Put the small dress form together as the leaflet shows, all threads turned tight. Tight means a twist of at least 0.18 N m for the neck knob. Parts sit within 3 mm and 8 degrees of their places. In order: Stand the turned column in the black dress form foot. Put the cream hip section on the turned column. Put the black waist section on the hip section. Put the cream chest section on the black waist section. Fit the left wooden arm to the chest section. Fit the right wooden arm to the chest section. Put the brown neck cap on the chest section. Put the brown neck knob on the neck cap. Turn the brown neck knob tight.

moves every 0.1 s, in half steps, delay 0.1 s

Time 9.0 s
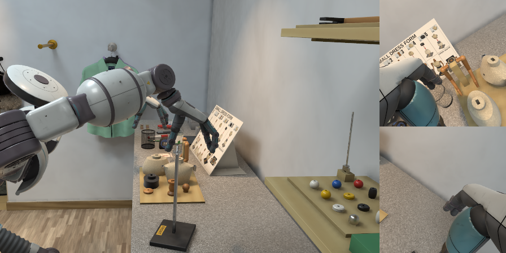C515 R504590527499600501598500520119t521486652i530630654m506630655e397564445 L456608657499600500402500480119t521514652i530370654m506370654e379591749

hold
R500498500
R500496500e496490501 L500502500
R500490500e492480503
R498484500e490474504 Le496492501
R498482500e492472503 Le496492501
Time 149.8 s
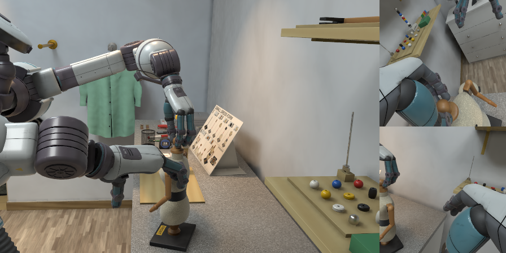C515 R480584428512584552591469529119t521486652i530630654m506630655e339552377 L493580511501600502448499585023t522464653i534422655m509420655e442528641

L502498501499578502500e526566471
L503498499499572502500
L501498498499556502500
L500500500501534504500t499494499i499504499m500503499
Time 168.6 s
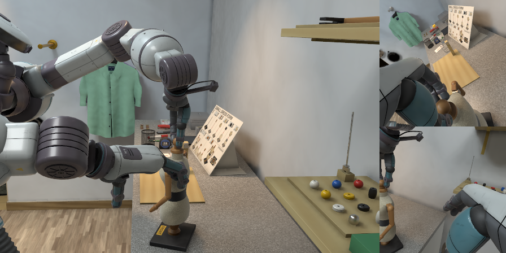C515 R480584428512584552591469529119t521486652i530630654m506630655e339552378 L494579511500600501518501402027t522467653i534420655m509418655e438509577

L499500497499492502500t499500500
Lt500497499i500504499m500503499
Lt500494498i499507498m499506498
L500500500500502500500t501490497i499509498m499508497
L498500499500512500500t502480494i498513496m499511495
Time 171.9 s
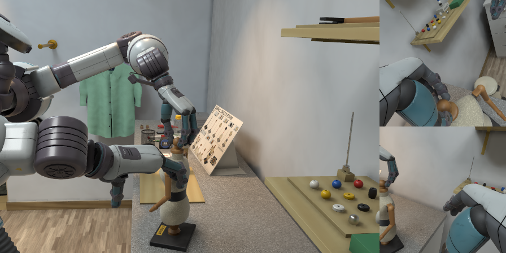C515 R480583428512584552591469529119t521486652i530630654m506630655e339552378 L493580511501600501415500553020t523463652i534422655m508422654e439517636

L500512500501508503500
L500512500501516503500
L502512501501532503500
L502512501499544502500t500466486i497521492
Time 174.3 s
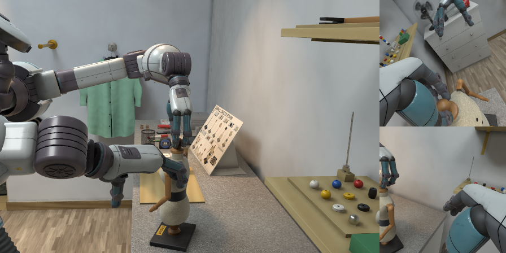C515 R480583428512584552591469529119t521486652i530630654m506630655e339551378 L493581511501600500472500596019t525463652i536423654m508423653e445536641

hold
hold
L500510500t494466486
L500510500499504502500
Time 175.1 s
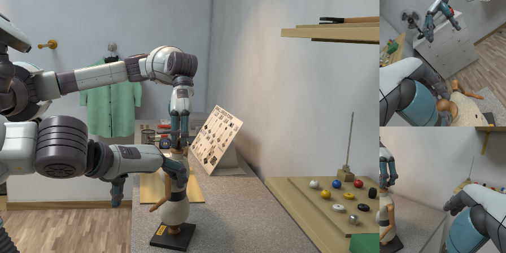C515 R480583428512584552591469529119t521486652i530630654m506630655e339551378 L493581511501600500487500599019t523463652i535423654m508423654e446539639

L500508500499518502500
hold
L500506500
L500506500502502501500
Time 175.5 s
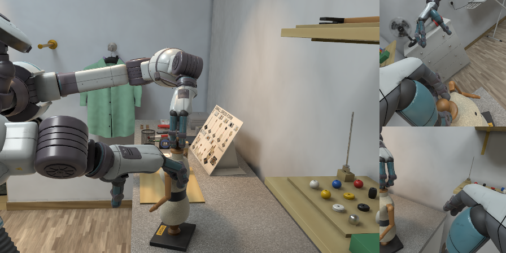C515 R480583428512584552591469529119t521486652i530630654m506630655e339551378 L493581511500600500498500600019t522463652i535423654m508424653e447542637

hold
L500506500502504501500
L500506500501512503500m501513495
L500506500501520503500
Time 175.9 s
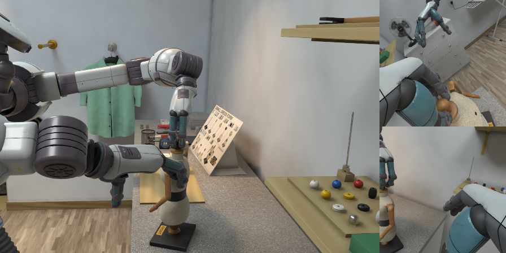C515 R480583428512584552591469529119t521486652i530630654m506630655e339551378 L493581511501600500499500600019t522463652i535423654m508424653e447542637

L500506500501526503500
L500506500502526501500
L500506500502518501500
Le503500490
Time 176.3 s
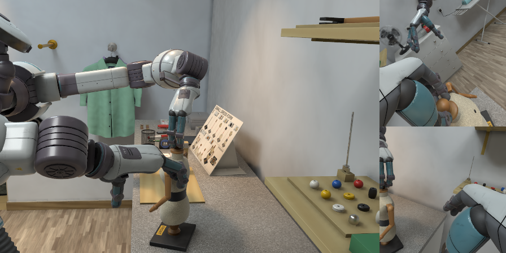C515 R480583428512584552591469529119t521486652i530630654m506630655e339551378 L493581511500600500513500599020t522463652i535423654m509423654e449546634

Lt494466486m499512495
hold
Lt496474492i497516495m500509497
Lt498491498i499506499m501503499
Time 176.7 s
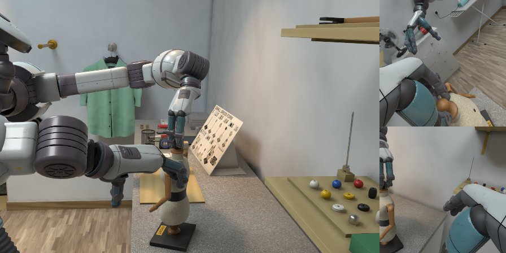C515 R480583428512584552591469529119t521486652i530630654m506630655e339552378 L493581511500600500515500599019t522463652i535423654m509423654e449545634

Lt500501500i500499500m501500500
Lm500499500
Lm500499500
Lt500500499i500499500
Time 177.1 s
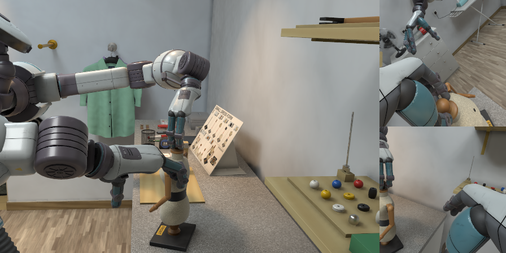C515 R480583428512584552591469529119t521486652i530630654m506630655e339552378 L493582511500600500516499599024t522466653i535421655m509422654e449545633

Lt500502500i500497500m500497500
Lt500505500i500494500m500494500
Li499495500m500493500
Lt500502501i499497500m500496500
Lm500499500
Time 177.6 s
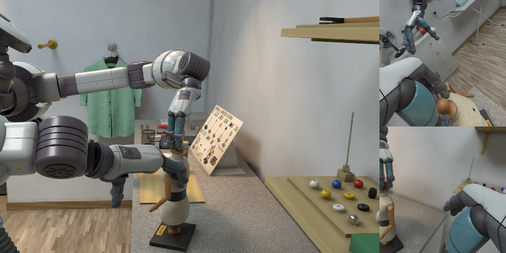C515 R480583428512584552591469529119t521486652i530630654m506630655e339552378 L493582511500600501517499599033t522469652i535416655m509416654e449546633

hold
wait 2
L500492500t500503500i500497500m500497500
L500480500t500501500i500498500m500498500
L500460500t500505500i500495500m500495500
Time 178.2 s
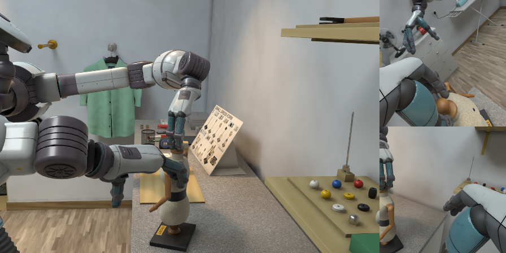C515 R480583428512584552591469529119t521486652i530630654m506630655e339552378 L493581511500600501517499599034t522470653i534415655m509414654e449545633

L499446504500498500500t500507500i500493500m500493500e494470500
L490440524500490500500t500510500i500490500m500491500e486462525
L482444549500480500500t500511500i500489500m500489500e477462553
L478458571500472500500t500512500i500489500m500489500e466470581
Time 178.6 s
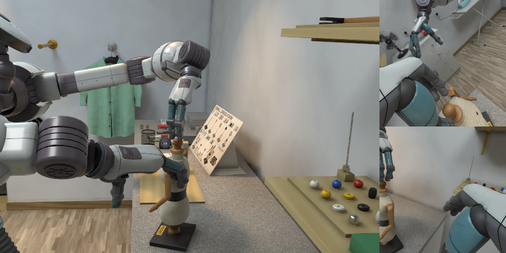C515 R480583428512584552591469529119t521486652i530630654m506630655e339551378 L493571513500600501514499599049t522476653i534407655m509407654e448540634

L476468581500466500500t500510500i500491500m500491500e458474592
L476478583499466502500m500494500e453478594
L476480576499468502500e451478587
L481488559500476500500
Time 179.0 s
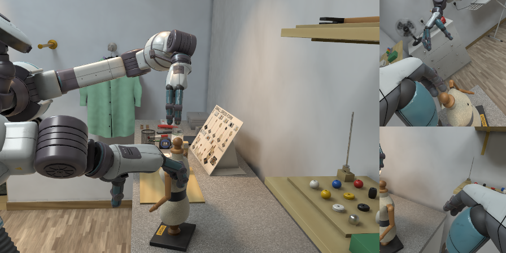C515 R480583428512584552591469529119t521486652i530630654m506630655e339552378 L488564528500600501491499600073t521489653i534395655m509395654e440534652

L488488536500484500500
L495498517
hold
hold
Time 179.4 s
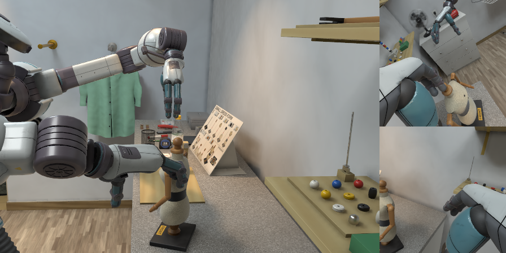C515 R480583428512584552591469529119t521486652i530630654m506630655e339552378 L485562538500600500478500598075t522490653i534395655m509394654e434532662

hold
hold
hold
hold
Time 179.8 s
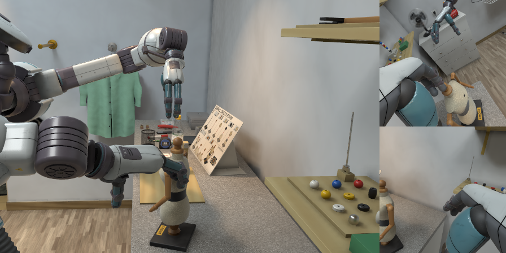C515 R480583428512584552591469529119t521486652i530630654m506630655e339552378 L485562537500600501479499598075t522489653i534395655m509394654e434532662

hold
hold
hold
hold
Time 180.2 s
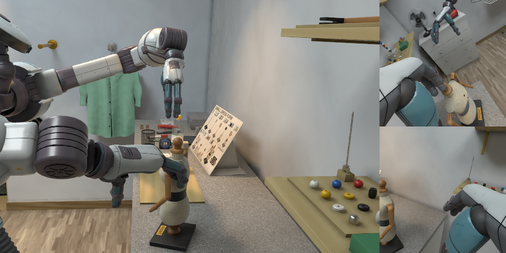C515 R480583428512584552591469529119t521486652i530630654m506630655e339552378 L485562537500600501479499598075t522489653i534395655m509394654e434532662

hold
hold
hold
hold
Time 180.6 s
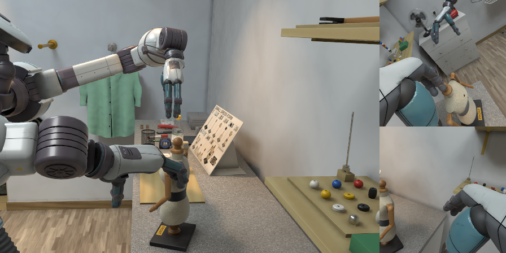C515 R480583428512584552591469529119t521486652i530630654m506630655e339552378 L485562537500600501479499598075t522489653i534395655m509394654e434532662

done
